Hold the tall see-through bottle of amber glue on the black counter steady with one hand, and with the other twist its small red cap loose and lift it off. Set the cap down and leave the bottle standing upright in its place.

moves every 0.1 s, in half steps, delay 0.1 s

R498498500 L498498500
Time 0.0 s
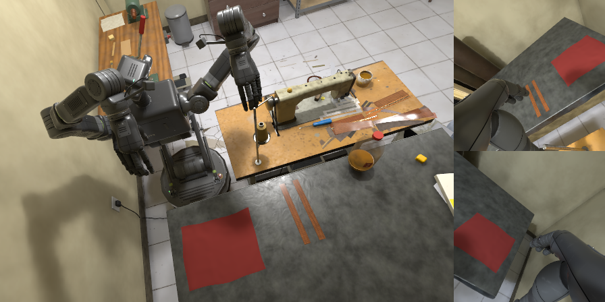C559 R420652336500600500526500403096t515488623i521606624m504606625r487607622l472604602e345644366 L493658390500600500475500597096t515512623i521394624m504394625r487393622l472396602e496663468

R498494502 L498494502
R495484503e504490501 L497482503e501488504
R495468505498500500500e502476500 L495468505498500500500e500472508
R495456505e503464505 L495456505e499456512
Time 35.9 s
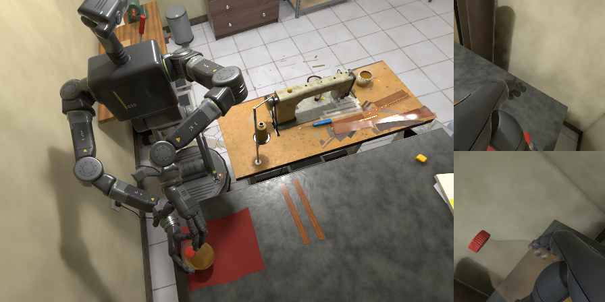C559 R443723274593500464464500407091t515492624i521600626m504596625r488596622l473598606e347689343 L443667279465565433411500546096t515521618i521385619m504385620r487384616l472388597e484643387

Lt500499501i500501501
Rt498544498 Lt500497503i500504503m500502502r500501501l500499500
Lt500494504i500507504m500505503r500504503l500502501
Lt500492504i500508504m500507504r500507504l500505504
Lm500506503r500507504l500506505
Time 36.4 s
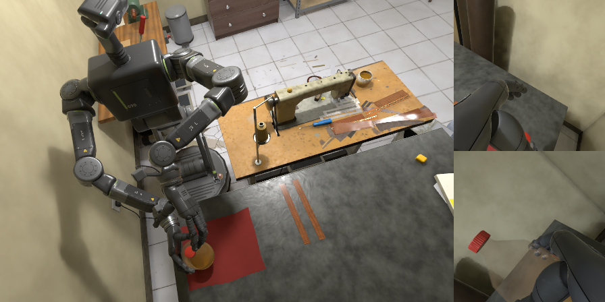C559 R443723274593500464464500407091t515492623i521600626m504596625r488596622l473598606e347689343 L443667279465565433411500546096t515515622i521392623m504390624r487388619l472390598e484643387

Rt497543498 Ll500505504
hold
hold
hold
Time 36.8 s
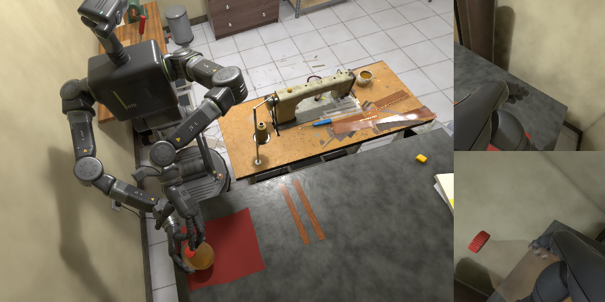C559 R443723274593500464464500407091t515492623i521600626m504596625r488596622l472598606e347689343 L443667279465565433411500546096t515512623i521394624m504393625r488393622l472396602e484643387

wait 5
Rt499543498m501482500r500489501
Lt500496501i500503501m500502500r500502500
R500492502 L499490514509502496500t500488501i500511501m500507500r500507500l500504503
R500486502 L500482529521506488500t500484501i500515501m500512500r500512500l500509504
R497476503 L502474537527528481500t500486500i500512500m500512500r500512500
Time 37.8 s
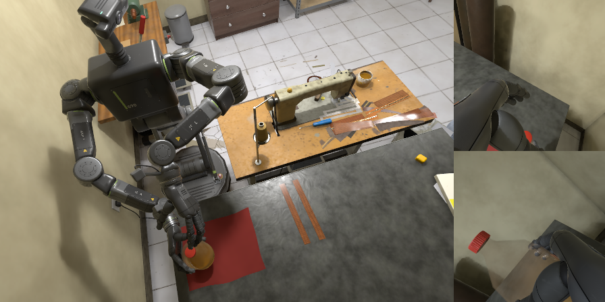C559 R444722274593500464464501407091t515492623i521600626m504596626r487596622l472598606e347688343 L443666283466573440413500549078t515498624i521408625m504403625r488403622l472404607e483640388

R497468505 L502474539527554479500t500495500i500504500m500512500r500512500l500509504
R498468518498496500500 L504476538525570479500t500496500i500505500m500505500r500505500l500506502
R501472533498494500500 L504476538522576476500m500505500r500505500e520498519
R499482543498492500500 L502478537519576471500t500492500i500502500m500501500r500504500
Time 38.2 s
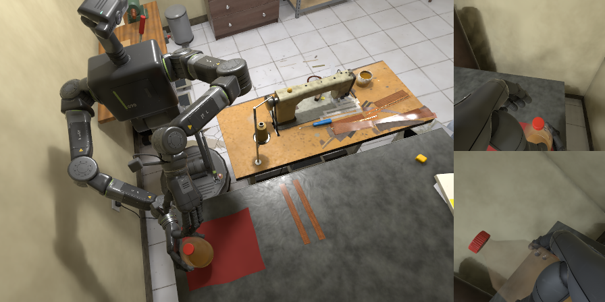C559 R444717277594500466466500406091t515492623i521600626m504596626r487596622l472598606e343684341 L444663290458585469441500580066t515493624i521413625m504411625r488411622l473412609e488639393

R500490547500490498500 L498476536513576468500t500499500r500501500
R498494547498488498500 L494478538509576467500i500501500m500502500r500501500
R499494549498488498500 L494478538507576467500m500503500r500501500
R497496549498490498500 L495478540502576466500
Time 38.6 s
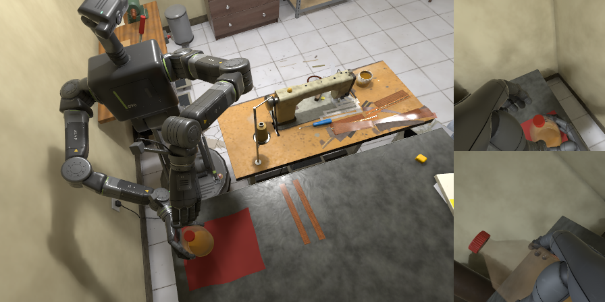C559 R444716288596499473473500404091t515492623i521600626m504596626r487596622l472598606e339683340 L444658300472596499497500600063t515491624i521414625m504414625r488414622l473412609e488639392

R499498549500490498500 L495480542497576467500e493496496
R499498549500490500500 L496482546493576468500e498496500
R500498547498490500500 L496482546488576469500e502498502
R500498547498490498500 L497486549489576475500
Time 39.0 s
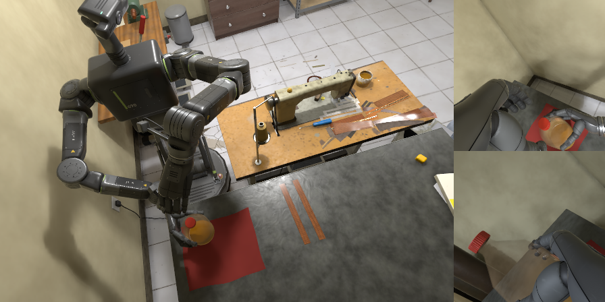C559 R444716297598498479479499402091t515492623i521600626m504596626r487596622l472598606e336683340 L445655308492600503543501590062t515492624i521415625m504415625r488414622l473412609e488639393

R499500549498490498500 L497490549491578486500
R499498549498490498500 L501492549495582495500
R500498547498490498500t500544498i499473503r501490501 L501496549498582498500
R502498548500488498500 L501500551500582498500
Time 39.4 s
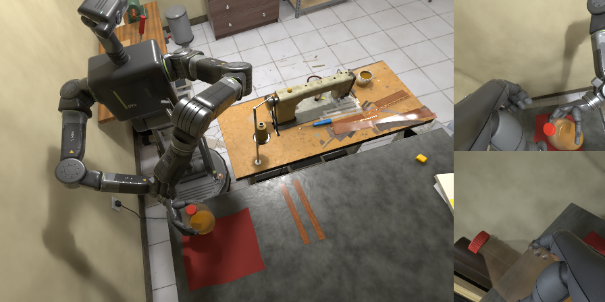C559 R444716307599497486486499401091t515492623i521600626m504596626r487596622l472598606e334684340 L445654317500600499585500553062t515492624i521415625m504415625r488414622l473412609e489643391

R499498549500488500500e496496499 L499504551502582500500e482510480
R499498549498490500500e498496500 L499510551502584500500e478508479
R500498547498490498500 L499516549500582500500e479510477
R500500547498490498500 L498520545500580498500e475514476
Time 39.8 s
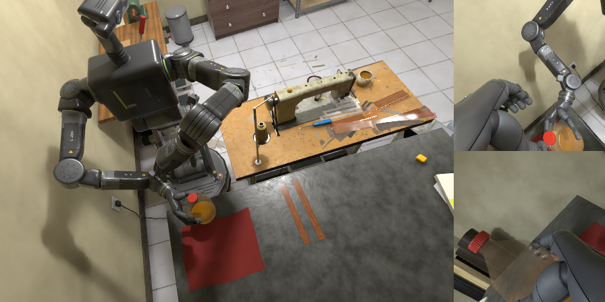C559 R445717317600496494493499400091t515492623i521600626m504596626r487596623l472598606e333684340 L446656327499600499600500496062t515492624i521415625m504415625r488414622l473412609e486645388

R499498543498492498500 L498522538502572498500e475506476
R499498541500492500500 L497524534502570498500e480478496
R500498539500492500500 L497526530500566498500e483444511
R500498539498492498500 L498524528500562498500e476426515
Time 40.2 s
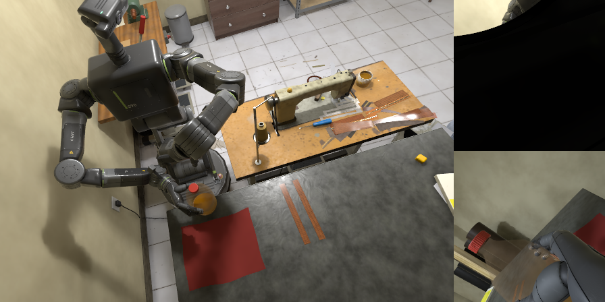C559 R445717326600495500500498400091t515492623i521600626m504596626r487596623l472598606e333684340 L446662335500600499583500444062t515492624i521415625m504415625r488414622l473412609e482641387

R498496536498492498500 L498526528500562500500e464420515
R498498536500492498500 L498528526500562500500e450418512
R498498536500492500500 L499530524500564500500e439424509
R499498541498490500500 L500532527500570498500e433432506
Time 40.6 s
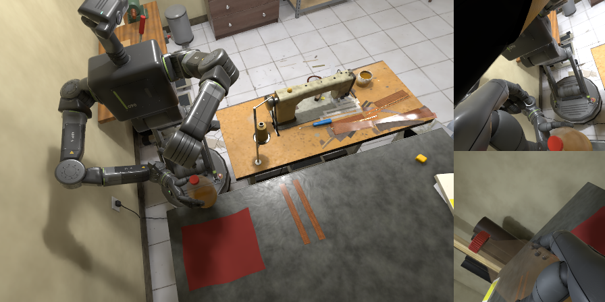C559 R445717333600495505505498400091t515492623i521600626m504596626r487596623l472598606e333685340 L446667339500600499555500417062t515492624i521415625m504415625r488414622l473412609e474624390

R500500545498490498500 L502536529500576498500e446454502
R501500549500490498500 L501538531502580498500e469476501
R501500549500490498500 L501540533502582500500e496498499
R503498544498490500500 L499534531500576500500e512508501
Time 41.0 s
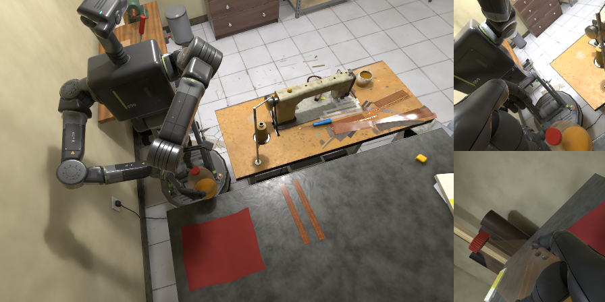C559 R446718344599493513512497401091t515492623i521600626m504596626r487596623l472598606e333686340 L446676346500600500495500400062t515492624i521415625m504415625r488414622l473412609e467618391

R501498541498492500500 L501530525500568500500e520514500
R501496533498494498500 L500522520500552500500
R501498525500494498500 L498516516500538500500
R499498512 L496508509500520500500
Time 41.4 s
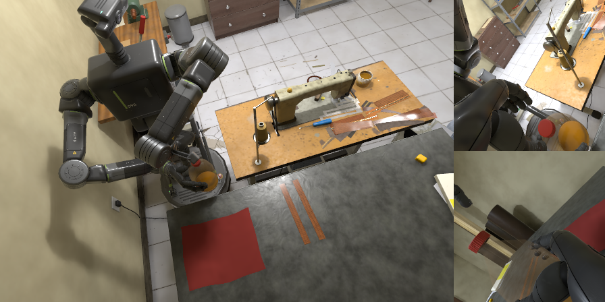C559 R446718349598493517516497401091t515492623i521600626m504596626r487596623l472598606e334687341 L446681349500600500463500407062t515492624i521415625m504415625r488414622l473412609e471619392

hold
L498498502
hold
hold
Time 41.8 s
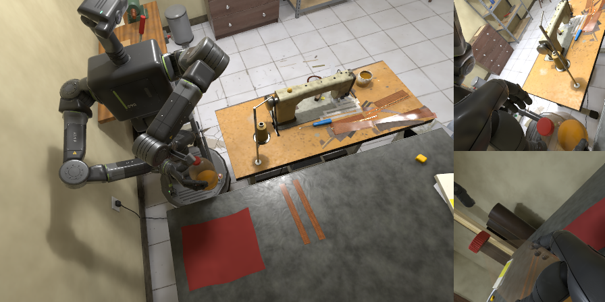C559 R446718350598493517517497402091t515492623i521600626m504596626r487596623l472598606e334687341 L446681350500600500461500408062t515492624i521415625m504415625r488414622l473412609e471620392

L498514500t500495500i500505500m500505500r500505500l500504500
L497530497500500498500
L497544497502500498500t500495500i500505500m500505500r500505500l500504500
L496548499t500496500i500505500m500505500r500505500l500504500
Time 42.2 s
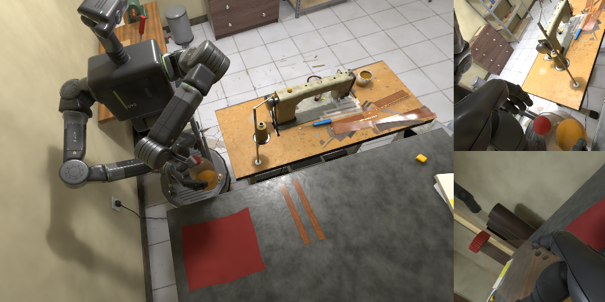C559 R446717350598493517517497402091t515492623i521600626m504596626r487596623l472598606e334687341 L446687349500600501461501408053t515487624i521419625m504420625r488419622l473417609e471623389

L498542502502500498500t500496500l500504500
L499530504t500496500m500501500l500503500e509526488
L499516504t501483498i500509499m500504499e508520492
Lt500497500i500502500m500501500
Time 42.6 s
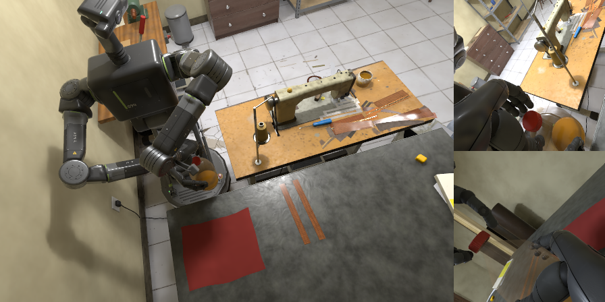C559 R446718350598493517517497402091t515492623i521600626m504596626r487596623l472598606e334687340 L446694349501600502461502408035t516476624i521428625m504425625r488423622l473421610e473627387

L498498502t499503500i500498500
Lt499508501
hold
hold
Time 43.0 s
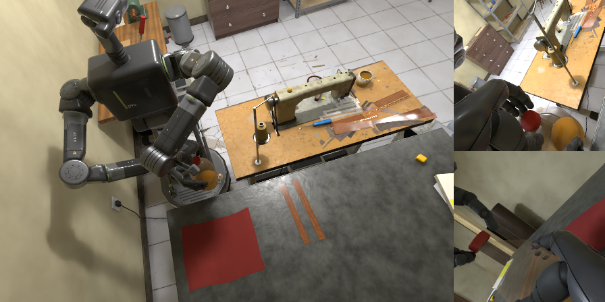C559 R446717350598493517517497402091t515492623i521600626m504596626r487596623l472598606e334687340 L446694349501600502461502408044t515482624i521423625m504424625r488423622l473421610e473628387

Lt500497500i500503500m500503500r500503500l500501500
Lt500494500i500505500m500505500r500505500l500503500
Lm500505500r500505500l500504500
Lt500495500i500505500m500505500r500505500
Lt500496500i500505500m500505500r500505500l500504500
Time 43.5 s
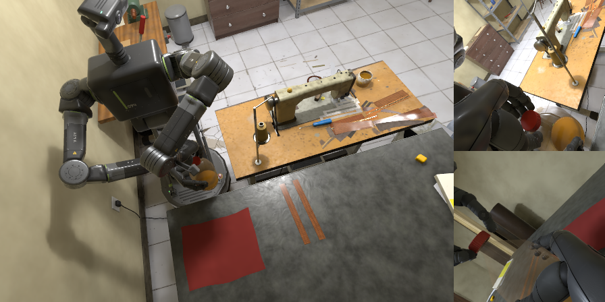C559 R446718350598493517517497402091t515492623i521600626m504596626r487596623l472598606e334687340 L446694349501600502461502408033t515476624i521429625m504429625r488429622l472424610e473628387

Lt500496500i500505500m499500500r500505500l500504500
Lt500496500i500505500m500499500r500505500l500504500
Lt501490498i500505499m500504499r500505500l500507500
Lt503471489i500515495m501510497
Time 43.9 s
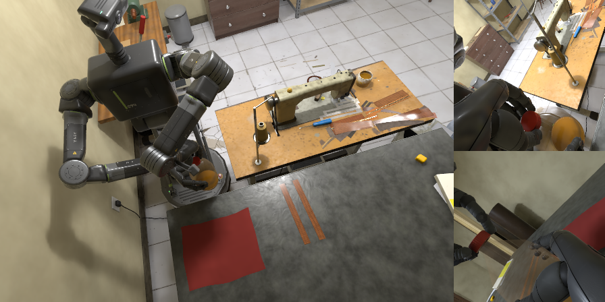C559 R446718350598493517517497402091t515492623i521600626m504596626r487596623l472598606e334687340 L446694349501600502461502408027t515473625i521432626m504431625r488436622l472432610e473627387

Lt504463483i500521492m500512496
Lt504465484
Lt504465484i498523492m501514495r500501500l500503500
Lt504465484
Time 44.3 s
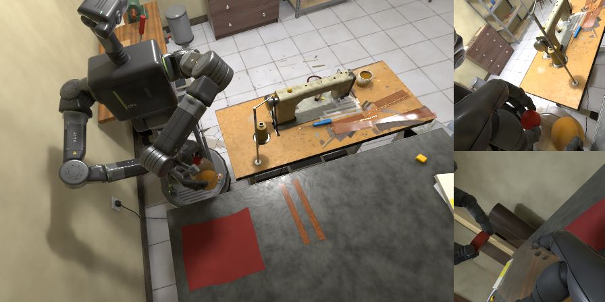C559 R446717350598493517517497402091t515492623i521600626m504596626r487596623l472598606e334687340 L446694349501600502461502408024t515470624i522432625m503431625r488437622l472435610e473628387

Lt505464483i498524492m501515495
Lt506461480i499526491
Lt506457476i499528489m501517494
Lr501517493l504514495
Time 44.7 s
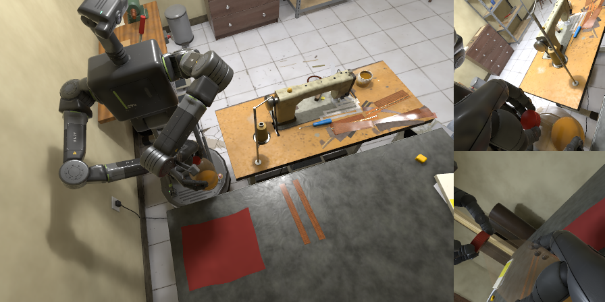C559 R446717350598493518517497402091t515492623i521600626m504596626r487596623l472598606e334687340 L446694349501600502460502408024t515470624i521432626m504431626r488438622l472437610e473628387

hold
Ll503511496
Li500529488m501518493
hold
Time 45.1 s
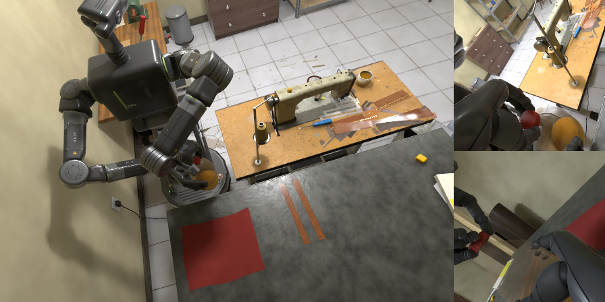C559 R446717350598493518517496402091t515492623i521600626m504596626r487596623l472598606e334687340 L446694349501600502460502408024t514470624i520431625m503430626r489454615l476451605e473628387

hold
hold
hold
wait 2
L500498502498484500500
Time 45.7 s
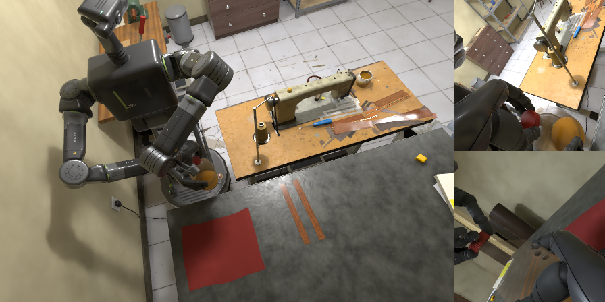C559 R446717350598493518517496402091t515492623i521600626m504596626r487596623l472598606e334687340 L446694349501600502460502408024t514470623i520431625m503430626r489454615l476451605e473628387

L502498502498468500500
L503498503500462500500
L504498501500462500500
L502496502498460500500
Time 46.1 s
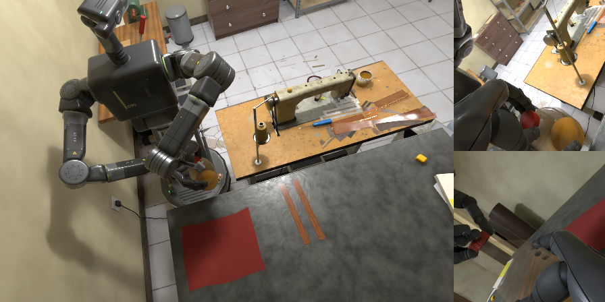C559 R446718350598493518518497402091t515492623i521600626m504596626r487596623l472598606e334687340 L447694349501600502483502402024t512470623i521433625m504430626r489453615l476451605e475629387

L502496502498458500500i499527489e523516505
R498498502500504500500 L501498504500458500500t512457476i499526489r501503498
L503498505500458500500t514457476m500520492r501505497
L503498505498458498500t516456476i500525490r501507496
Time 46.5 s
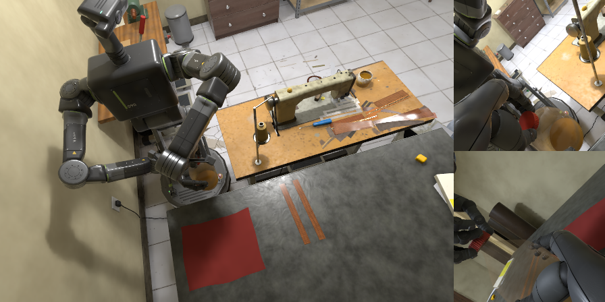C559 R446718350598493518518497402091t515492623i521600626m504596626r487596623l472598606e334687340 L447694349501600502507502400024t507470623i520434625m505430626r488452615l476451605e479632389

L503496505498458500500
L501496504498458500500e529514517
L501496504498458500500
L499496506500460500500
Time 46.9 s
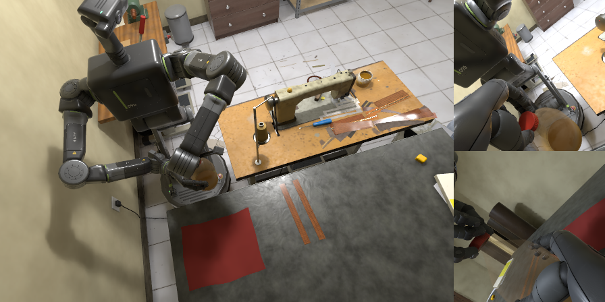C559 R446718350598493518518497402091t515492623i521600626m504596626r487596623l472598606e334687340 L448694350501600502537501407022t502469622i520435624m504430626r487453615l476451604e484634392

R498496502500504500500t500544498i499472503l500502499 L499494504498464500500e527510518
L497496503498468500500r502501500
Ri499473503r501491501l499504498 L497496503498470500500r502503500
L497496503498474500500r502504500
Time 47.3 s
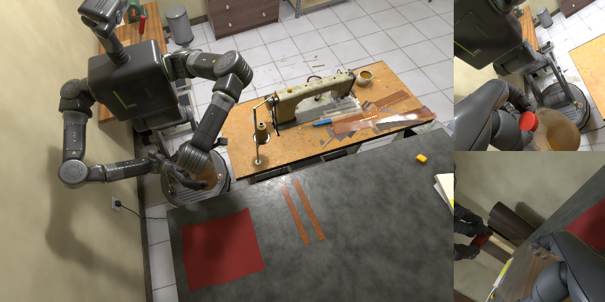C559 R446717350598494519519497402091t515492623i522600626m504596626r487596623l472600605e334686340 L448694350501600502553501415023t502469622i520435625m504430626r488453615l476451604e488635395

L497496503498478500500t519457477i500525490r502504500
L497496503500484500500t513456476i501527489m502518493r501499501
L497496503500488500500t506457477m502516494r500495501
R496498501
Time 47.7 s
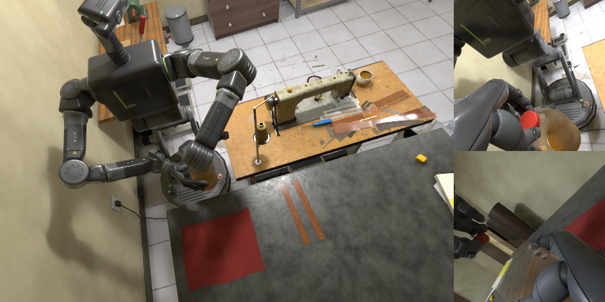C559 R446717350598494517517496402091t515492623i522600626m504596626r487596623l472602603e334687340 L448694351501600502564501423024t515471623i515431625m502432625r490459613l476451604e490635397

Lr498493502
Lr497490504
Lr496488505
Lr494488507
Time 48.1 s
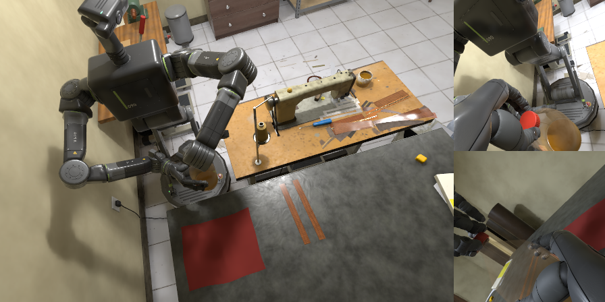C559 R446718350598493517516496401091t515492623i522600626m504596626r488596623l472602603e334687340 L448694351501600502565501424024t514471623i515431625m502432625r488454613l476451605e491635397

L497498503498476500500t502486498i506500501m502501500r500489505l496483505e524520513
L493498505498432498500i506503500m502503499r502490504e554538543
L493498505498400498500t503484497i505505499e569540569
L493496505498384498500t504483496i501507498m501508498
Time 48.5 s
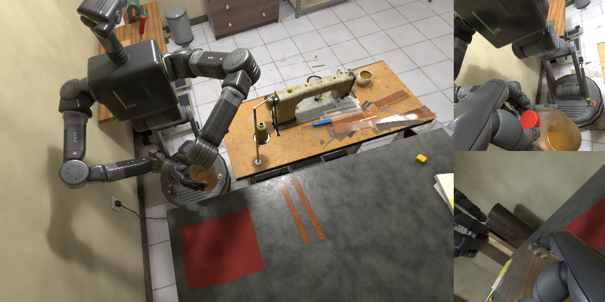C559 R446718350598493517517496401091t514492623i522600626m504596626r488596623l472602603e334687340 L447694351501600502584500447027t513470625i520430626m503429626r487438621l472436609e499641404

L491496504498382498500t504482495i499508498
L489496504498384500500t505481495
Rt503544498i498473503 L487496501498390500500i499509498e525476581
L489496502498398500500e510462568
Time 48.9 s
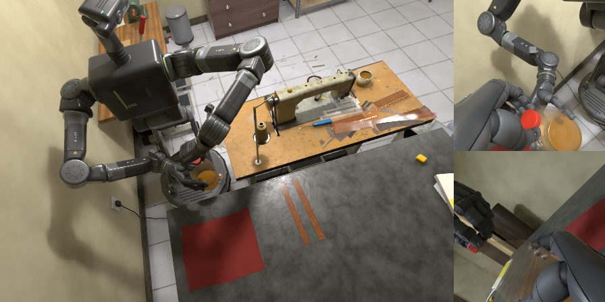C559 R446718350598493517517497401091t514492623i521600626m504596626r487596623l472602603e334687340 L447694351501600502597498525026t515470625i520429625m504429626r488436622l472435609e507639422

L490496500498406500500e498452555
L492498500496414499500
L492498500498424498500
L492498500498426498500
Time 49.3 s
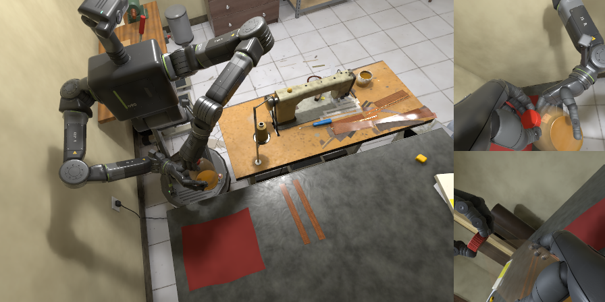C559 R446718350598493517517497401091t516492624i521600626m504596626r487596623l472602603e334687340 L446694351501600502562498578026t515470625i520429625m504429626r488436622l472435609e505629430

L492498500498426498500e471452500
L494498499498426498500t505481494e483480486
L495500497498426498500e488496469
L497500497498414498500e483502447
